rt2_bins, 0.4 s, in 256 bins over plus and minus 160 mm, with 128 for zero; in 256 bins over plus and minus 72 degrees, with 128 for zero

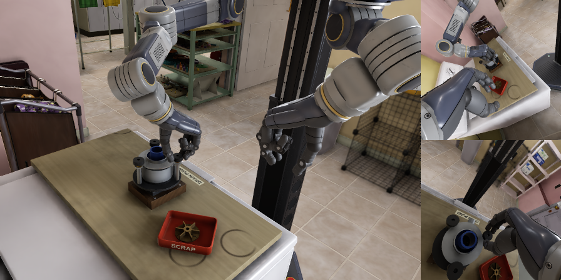R 478 47 145, 0 -1 -100, -99 13 0, 20, tips 15 29 125, 24 64 126, 6 64 125, -10 40 66, -22 39 59. L 483 326 272, 0 0 -100, 0 100 0, 29, tips 15 -24 124, 24 -69 125, 6 -69 125, -10 -40 66, -21 -40 59. Base. Camera 913 550 567, -64 -59 -49, -71 70 7

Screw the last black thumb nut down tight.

0 128 127 127 128 127 46 247 129 134 126 127 125 127 128 125 127 128 128 126 129 128 126 128 127 128 128 128 128 177 128 128 128 128 128 128 128 128 128 128 128 128 128 128 128 128 128 128
